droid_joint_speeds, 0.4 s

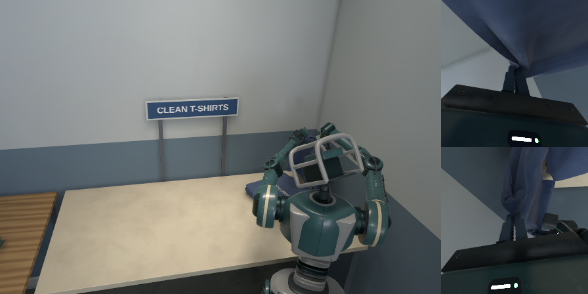R joints 108 5 -90 49 -108 74 -160, 701 -44 1169, 67 -3 -74, -32 89 -33, 6. L joints 88 1 -62 27 38 -23 83, 839 66 1162, 96 -23 -18, -2 57 -82, 4. Torso joints 381. Base. Camera -1146 180 2045, 87 18 -46, 22 -98 3

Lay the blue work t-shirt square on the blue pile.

[-0.05, 0.04, -0.04, 0.16, -0.04, 0.00, 0.11, 0.95, -0.07, 0.11, 0.02, 0.18, 0.11, -0.15, -0.09, 1.00, 0.000, 0.000, 0.000, 0.000]
